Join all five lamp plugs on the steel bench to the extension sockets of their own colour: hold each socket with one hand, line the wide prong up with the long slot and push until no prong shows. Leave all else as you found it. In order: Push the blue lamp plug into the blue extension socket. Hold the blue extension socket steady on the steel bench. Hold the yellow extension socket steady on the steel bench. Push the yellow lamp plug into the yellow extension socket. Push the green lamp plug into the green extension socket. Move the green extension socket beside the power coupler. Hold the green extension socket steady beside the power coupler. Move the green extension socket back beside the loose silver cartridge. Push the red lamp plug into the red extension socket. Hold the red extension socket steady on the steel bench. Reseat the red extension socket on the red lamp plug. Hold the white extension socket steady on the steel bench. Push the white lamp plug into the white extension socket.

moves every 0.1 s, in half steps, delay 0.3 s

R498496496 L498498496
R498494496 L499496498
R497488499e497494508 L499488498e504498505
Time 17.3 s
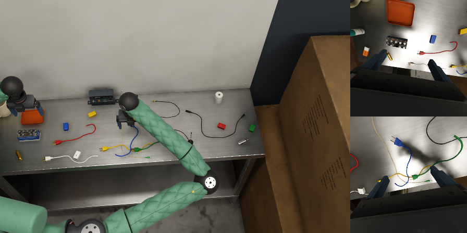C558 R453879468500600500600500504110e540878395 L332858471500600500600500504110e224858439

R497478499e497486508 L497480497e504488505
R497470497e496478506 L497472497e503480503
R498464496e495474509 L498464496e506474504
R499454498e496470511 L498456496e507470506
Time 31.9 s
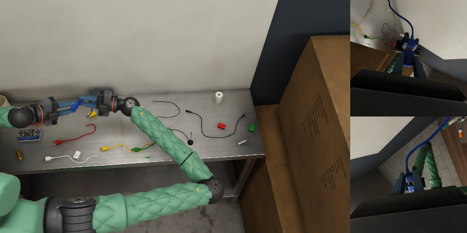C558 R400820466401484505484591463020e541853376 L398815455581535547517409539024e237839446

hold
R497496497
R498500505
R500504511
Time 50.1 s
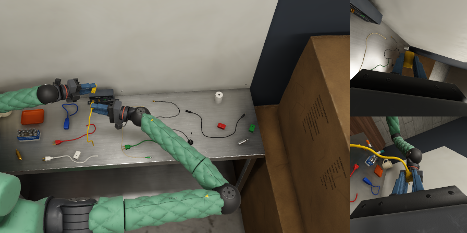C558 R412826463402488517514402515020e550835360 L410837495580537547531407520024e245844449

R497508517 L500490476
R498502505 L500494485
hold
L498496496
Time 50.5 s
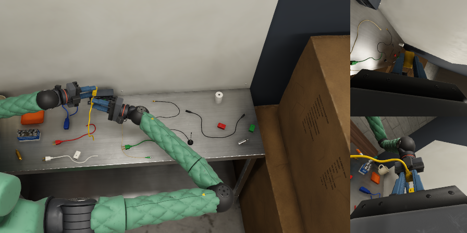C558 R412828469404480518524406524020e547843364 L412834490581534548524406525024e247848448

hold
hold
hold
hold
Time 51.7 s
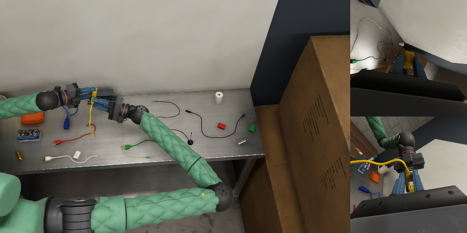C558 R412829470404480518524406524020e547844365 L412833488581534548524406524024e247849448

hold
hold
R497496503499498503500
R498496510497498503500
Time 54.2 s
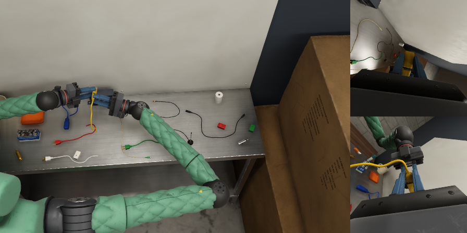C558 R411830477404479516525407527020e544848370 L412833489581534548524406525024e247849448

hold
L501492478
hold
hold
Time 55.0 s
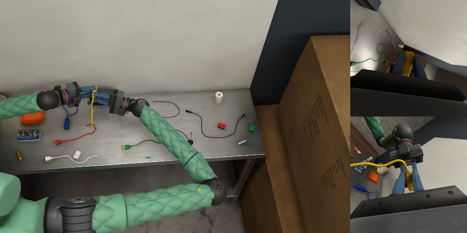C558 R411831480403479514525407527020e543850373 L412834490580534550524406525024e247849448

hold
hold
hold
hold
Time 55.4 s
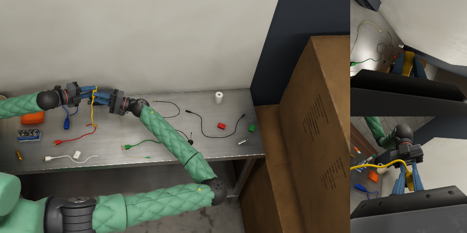C558 R411831480403479514525407527020e543850373 L412834490580534550524406525024e247849448

hold
R498496496
R499492483
R498492481
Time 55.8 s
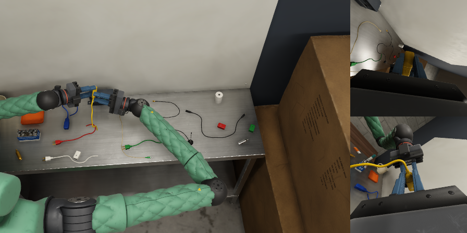C558 R411831480403479514525407527020e543850373 L412834490580534550524406525024e247849448

R497492484
hold
hold
hold
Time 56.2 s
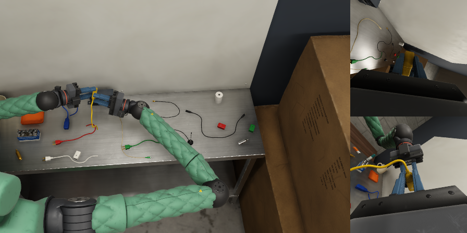C558 R411830477404479517525407527020e544849370 L412833488581533548524406525024e247849448

hold
hold
R498496496501498502526
R498498501
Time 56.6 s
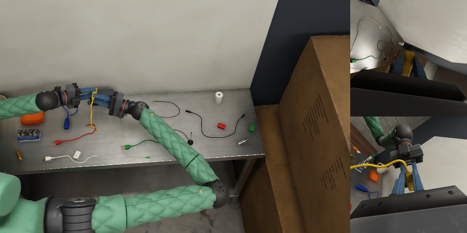C558 R411830477404479518525407527020e544848370 L412833488582533547524406525024e247849448

hold
R504498498500500500500
R530504493499500494500e511474486
R562512486498500486500e526438464 L496498495501500502500
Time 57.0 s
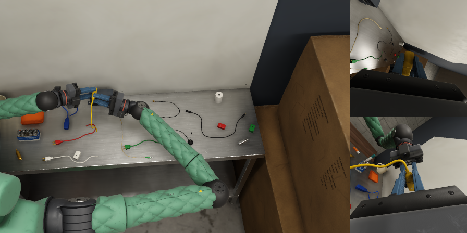C558 R411830477404479517525407527033e544849370 L412833488581533548524406525024e247849448

R583518480495500465500 L485504496506504508500
R588522481491500445500 L471514498514508518500
R579518485489500435500 L459528501525518532500e461422502
R561516488489500435500 L454542505533526544500e460394504
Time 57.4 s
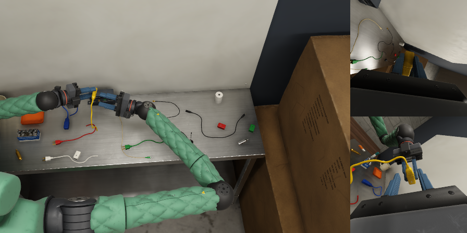C558 R421833476402487517518406528046e547841365 L412834488581534547526406524024e247849448

R551512492488500439500 L456548509536532552500e468382506
R543512494491500445500 L461552506536536552500e485386507
R539510494492500447500 L464554507536540552500e496390506
R530508493491500451500 L466556507534542551500
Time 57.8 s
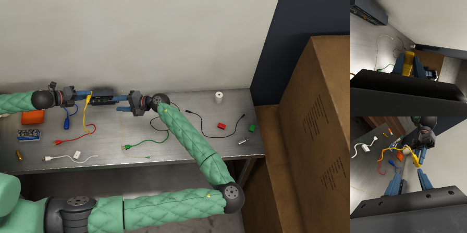C558 R438837473409539516469412536046e553818355 L402843489576548543556417494024e236828448

R526506495492500453500 L467560508534546551500
R522506495491500456500 L468564508532546547500
R519504494493500459500 L473568512528550544500e532440512
R517502495494500463500 L477576512526552543500e545454517
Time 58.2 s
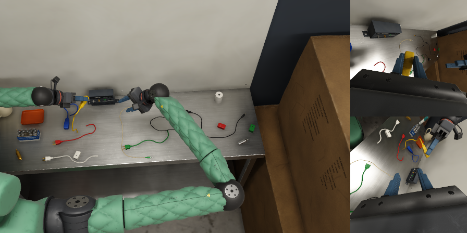C558 R447840473430570513439432542046e552818359 L395857491567565535573450453024e235806448

R515502493494498468500 L483584516524550540500e554476522
R511502495495498474500 L490590517520546535500e560500526
R505500496497500484500 L502590519517538528500e561520528
R500498496499500492500 L510588517511528519500e558536527
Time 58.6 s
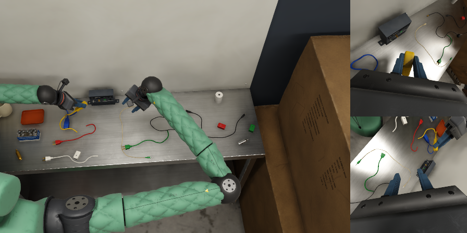C558 R451842472453588509423454545046e550821367 L390874495556579526559485421024e241796451

L516576517506514508500e554544524
L520564515503504503500
L521548513
R497496497 L519538509
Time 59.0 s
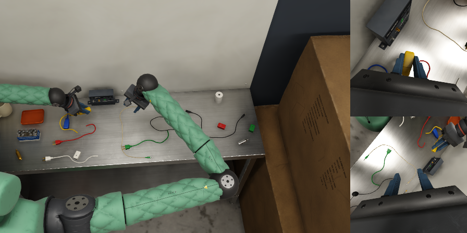C558 R453842472460591508420461545046e549822370 L392892499549585521542499409024e250799454

L516526506
L510516502500500500515
L504504500
hold
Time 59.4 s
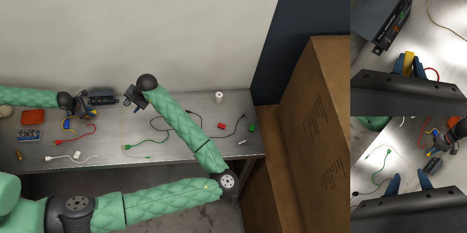C558 R452842472460591508420461545046e549822370 L397903502548585522541500409024e257807457

hold
hold
hold
L498462495503498501500e510480502
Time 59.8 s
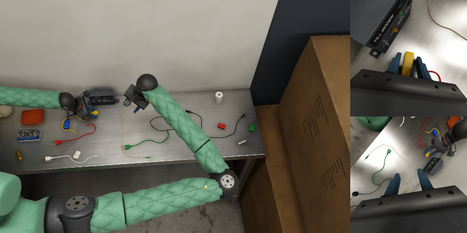C558 R452842472460591508420461545046e549822370 L398904503548585522541500409039e259809458

L500424489503494503500e509454500
L504398474510482507500e515432500
L505396456516468512500e531426501
L508416448523460516500e551434506
L508448448524458515500e568460511
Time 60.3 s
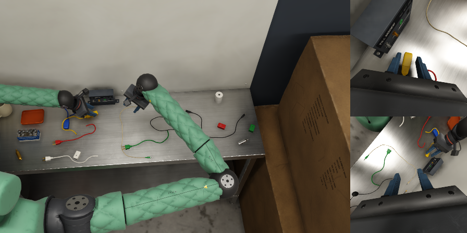C558 R452842472460591508420461545046e549822370 L398896502547585524543502410039e258802458

L507470457523462512500e569480513
L504482465519470509500e562490512
L501490478513480505500e552492508
L499494483510486502500e536496506
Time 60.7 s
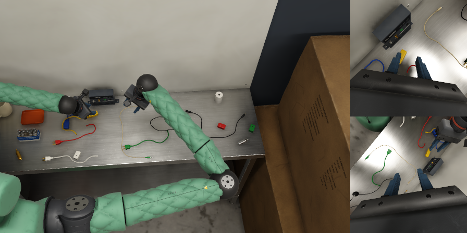C558 R453842471460591508420461545046e549822370 L400879492529583547565520426039e266788458

L498496490e524506505
hold
hold
hold
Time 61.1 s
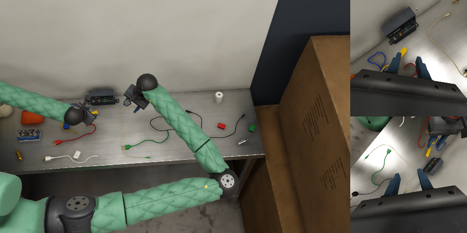C558 R452842472460591508420461545046e549822371 L401877487515578560576530442039e276785460

B500500499
B500500493
B500500482
B500500468
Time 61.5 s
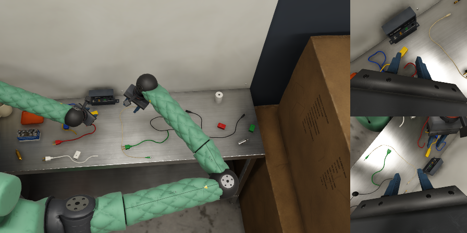C558 R452842472460591508420461545046e549822371 L401877487515578561576530442039e276785460

B500500456
L500496496 B500500447
B500500438
B500500431
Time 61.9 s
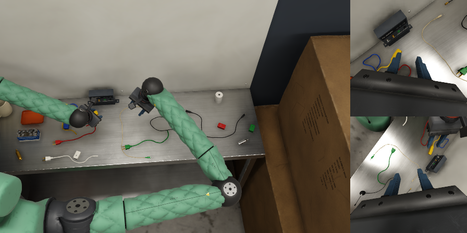C558 R464842464460591511423461551046e554822352 L414877483520578559571530436039e291785467

B500500428
B500500426
B500500428
B500500432
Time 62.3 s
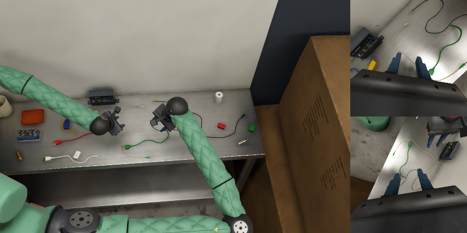C558 R492842441463591518435461565046e557822311 L446877469531578554557530424039e323785478

B500500439
B500500447
B500500460
B500500470
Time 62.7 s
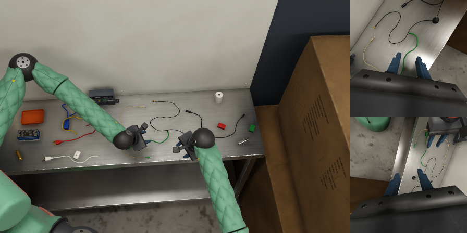C558 R513842414467591525448460576046e554822280 L474877450541578547542530414039e350785482

B500500483
hold
hold
hold
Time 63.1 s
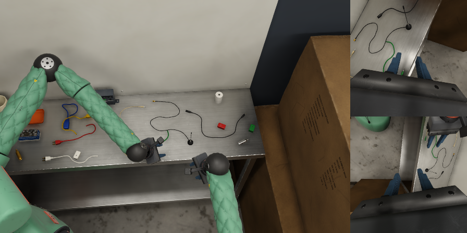C558 R525842393471591529459460582046e549823255 L491877434546578542530530410039e371785482

hold
hold
R518508520503496497500 L486498504497500503500 B500500500
R542520549505492491500 L473500512495500509507
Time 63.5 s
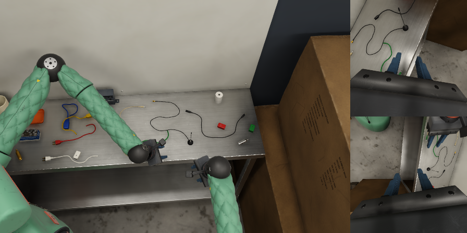C558 R526842391471591529460461583046e548823253 L492877433547578541529530409039e373785481

R561532573507488486500 L461504520490500513500
R571538586509486481500 L453506523488500516500e467500515
R576540591510486478500 L450506520486498517500e470496511
R580542591509484476500 L449504518485498520500
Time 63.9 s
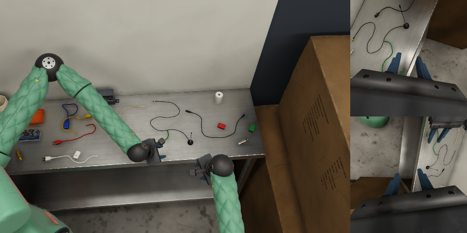C558 R531844396473591530456460581046e549825258 L489877434544580540528530409043e371784482

R580542587509484476500 L451506518485500520500
R582542591509484476500 L451506522487500519500
R580542591507484477500 L451508522487500519500
R577542590507484477500e500524594 L451508522485500520500e478510510
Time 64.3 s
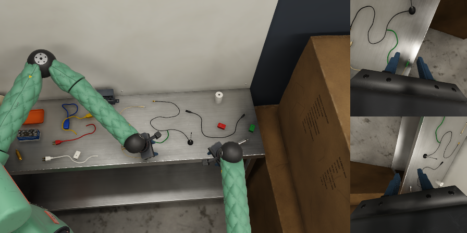C558 R548854416482593533442463572046e552834275 L479879439533589531525523406046e363783485

R579544589506484475500 L452510521485498520500e480510509
R581544589506484473500 L452510521487498519500e482514508
R579546589506482473500 L452512519487500521500e482516508
R579546589506484475500 L450512520485500520500
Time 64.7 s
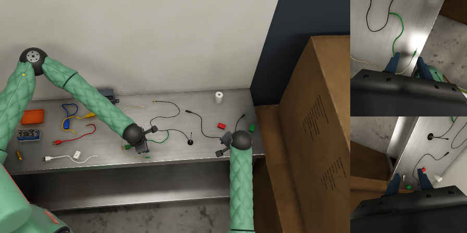C558 R566864436492593537428469562046e552840293 L469881443519596521522516404046e354783488

R577546588505484476500 L452514519485500520500
R573546586504484474500 L454516520487500519500
R566546575503486477500 L460518518488500516500
R561544567504488479500 L463520514489500516500
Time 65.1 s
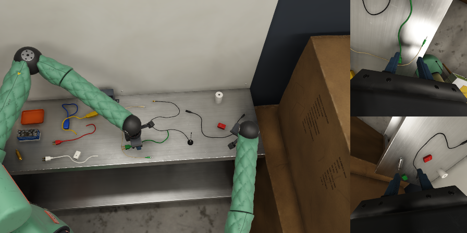C558 R584876456503592540416481550046e550844312 L459885448504599510521509403046e347785490

R546536550503492483500 L470520511492498512500e503520503
R534532537501494487500 L477520508494498507500
R521524523500496491500 L484518503498500505500
R508514512502498495500 L489516500499500503500
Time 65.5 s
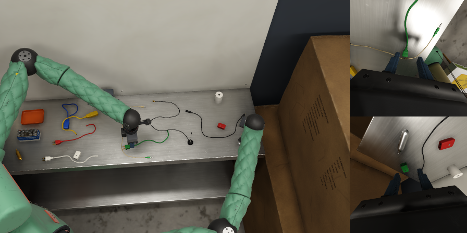C558 R601888475513589543408495539046e545847334 L449890453490599499520502402046e343790492

R501504502 L496508500
L498500501500500500500
hold
hold
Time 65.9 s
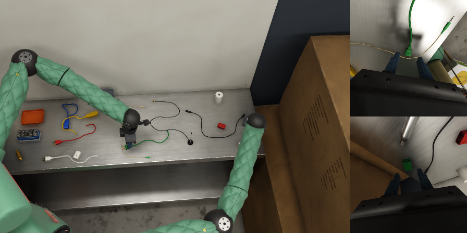C558 R605894479516589543407499537046e543848338 L447894454487599497521500402046e342792493

R501516508499502498491 L497518497500500500491
R504536514499504498500 L497538497500498500500
R505542515499504498500 L496544500
R502532510 L496536500e513528501
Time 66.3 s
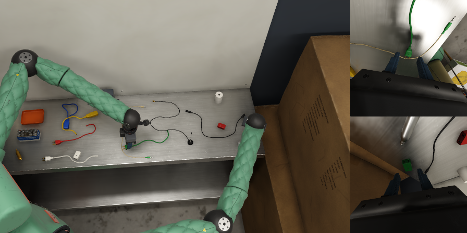C558 R605894479517588544407500537046e543848338 L447894454487599497521500402046e342792493

R500520504500502500500 L495524498e517524499
R498510501 L496514495500498500500e511518500
hold
L497502497
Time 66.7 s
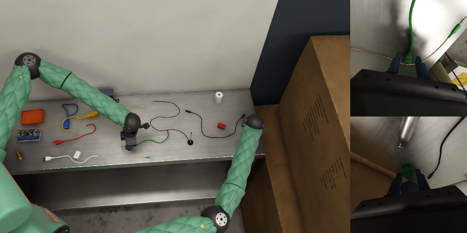C558 R607903482518589542408501539037e540850344 L447904454486599497522500402037e344798493

L498496501
R496498500500500500463 L497498499500500500463
hold
hold
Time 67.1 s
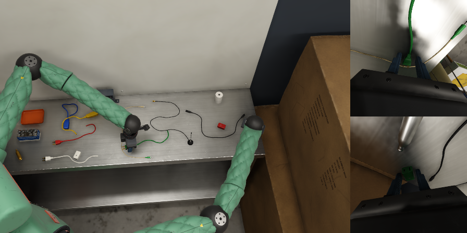C558 R607904482519589543408500539037e540851344 L447905453486599497522500403037e345798493

hold
hold
hold
R495460498 L500462500499502498500
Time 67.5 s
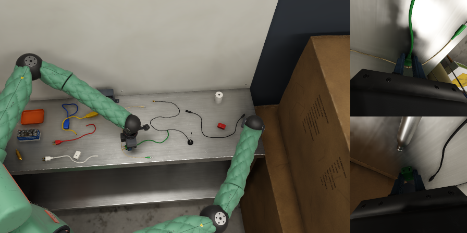C558 R607905483518589543408500539024e540851344 L447905453486599497522500403020e345798493

R489422500501500502500 L508422499500502496500
R477394502500498511500 L525392498506506489500e499448494
R463388501500496520500 L544382496511512480500e509442490
R449396503500494530500 L568386496517520470500e517452488
R437408506501492541500 L590394495522526462500e521462488
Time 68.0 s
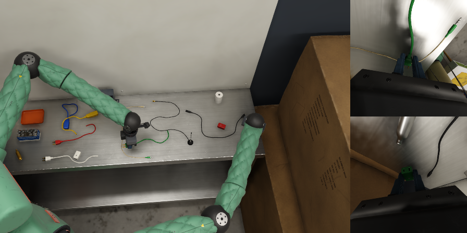C558 R605895483517589543408499539024e542846343 L448895453489599497521500402020e343790492

R427426508498490549500 L605408495530530454500e529470487
R419438510498488554500 L614420495536532449500e536478486
R412450509497486556500 L618430495540532447500e545486484
R410456505494486560500 L623438496546532447500
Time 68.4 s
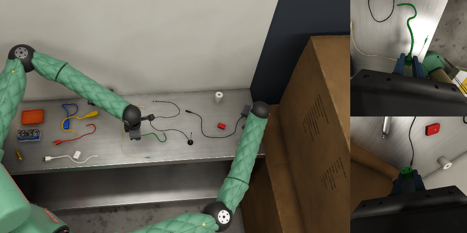C558 R596875483496590543409479536024e543841345 L463873453510599510508509401020e344781490

R409464503493486558500 L623448496552530449500
R410470500492486556500 L624454497552528450500
R409478497491484559500 L627462500555526451500e579556487
R409482497488484558500 L623470502558520452500e585570484
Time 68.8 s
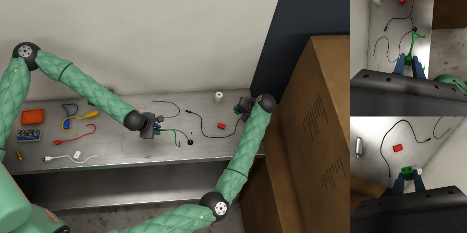C558 R578864485456581538422444529024e539839355 L489858452549582530493538408021e352775487

R410486494488482556500 L622474503558516454500e590584480
R414490490488482551500 L617480507556512458500e591588473
R423490484489486544500 L604488513550508465500e585582469
R436492478491488535500 L585494515540504471500e572576470
